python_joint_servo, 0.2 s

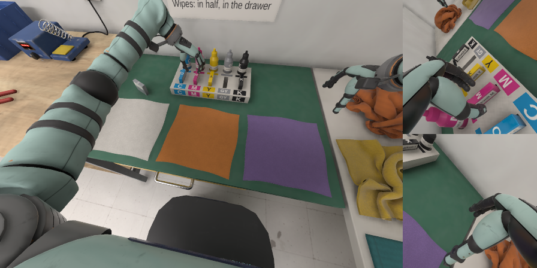R joints 122 96 -106 125 -127 65 -134, 520 -292 941, 0 0 -100, 100 0 0, 81, tips 13 -8 104, 18 86 105, 3 86 106. L joints 84 37 -36 50 127 -105 -32, 660 141 886, 2 -2 -100, -1 100 -2, 35, tips 12 -16 104, 18 -63 105, 3 -63 105. Torso joints 151. Base. Head 10 48. Camera 197 11 1242, 45 12 -89, 17 -98 -5
right.servo_j([2.138, 1.669, -1.859, 2.186, -2.209, 1.134, -2.345])
right.gripper.move(0.081)
right.move_thumb(0.013, -0.008, 0.104)
right.move_index(0.018, 0.086, 0.105)
right.move_middle(0.003, 0.086, 0.106)
left.servo_j([1.458, 0.651, -0.625, 0.877, 2.218, -1.833, -0.561])
left.gripper.move(0.035)
left.move_thumb(0.012, -0.016, 0.104)
left.move_index(0.018, -0.063, 0.105)
left.move_middle(0.003, -0.063, 0.105)
torso.move(0.151)
base.move(0.000, 0.000, 0.000)
head.move(0.174, 0.839)

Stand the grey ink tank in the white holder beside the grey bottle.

right.gripper.move(0.080)
right.move_index(0.018, 0.086, 0.106)
right.move_middle(0.003, 0.086, 0.105)
left.servo_j([1.379, 0.782, -0.613, 1.103, 2.182, -1.756, -0.403])
left.move_thumb(0.013, -0.016, 0.104)
